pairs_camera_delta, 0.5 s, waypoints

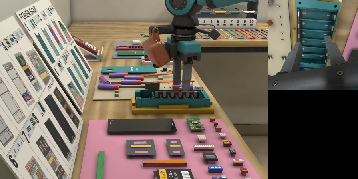R 128 -18 1073, -1 95 31, 35 29 -89, 45. Camera 1208, 1 -95 -31

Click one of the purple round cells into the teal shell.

position x=+19 y=-30 z=+115 rotation rx=+0.5 ry=-51.4 rz=-16.8 grip=+33
